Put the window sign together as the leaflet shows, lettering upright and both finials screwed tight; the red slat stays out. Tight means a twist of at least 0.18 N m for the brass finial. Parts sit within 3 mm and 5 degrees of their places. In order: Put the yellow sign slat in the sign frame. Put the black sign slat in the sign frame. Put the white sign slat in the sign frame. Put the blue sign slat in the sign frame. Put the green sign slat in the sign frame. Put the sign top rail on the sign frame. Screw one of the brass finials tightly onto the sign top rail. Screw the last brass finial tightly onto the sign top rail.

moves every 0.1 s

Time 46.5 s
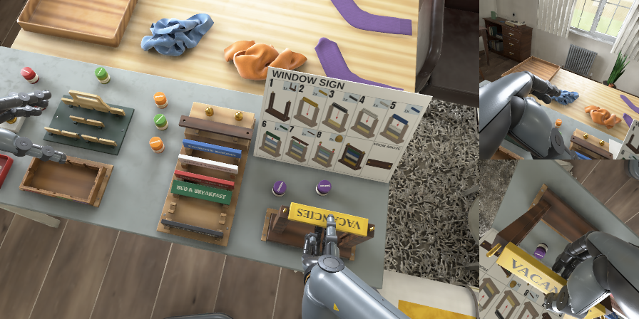C570 R551702288522514596494599487030t517523624i526570624m506569624r487541566e577607200 L424632315568567530542498409096t517513622i529394623m506393625r482393621e342648231

Rt500502500m500499500
Rt500505499m500497499
Rt500500501m500499500
Rt500504500i500497500m500496500
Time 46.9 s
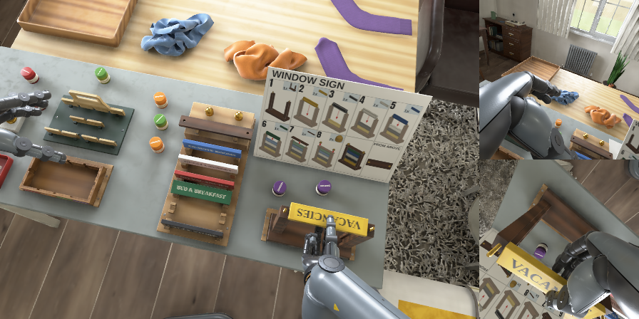C570 R551702288522514596494599487026t517526623i526570624m506567624r487541566e577607200 L424632315568567530542498409096t517513622i529394623m506393625r482393621e342648231

hold
Rt500505500i500497501m500496501
Rt500504500i500497500m500496500
Rt500504500i500496500m500495500
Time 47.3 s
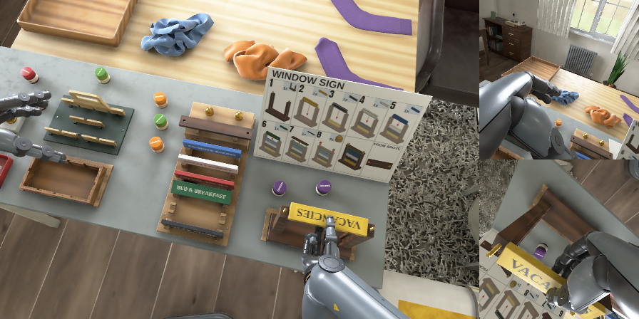C570 R551702288523514596494599487018t517531624i525567625m506563625r487541566e577607200 L424632315568567530542498409096t517513622i529394623m506393625r482393621e342648231

Rt500504500i499495500m500495500
Rt500504500m500495500
Rt500504500i500496500m500500499
Rt500499500i499495500m500500499
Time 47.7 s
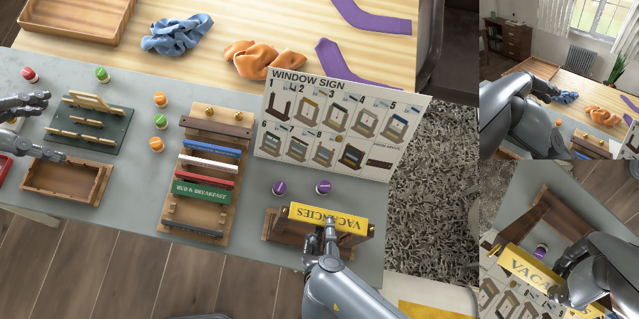C570 R551702288523514596494599487011t517534624i525562625m506560625r487541566e577607200 L424632315568567530542498409096t517513622i529394623m506393625r482393621e342648231

Ri499495500
Ri500497500
Rt501509498i500498499m500497499
Rt502517495i500496498m500495498r500500497
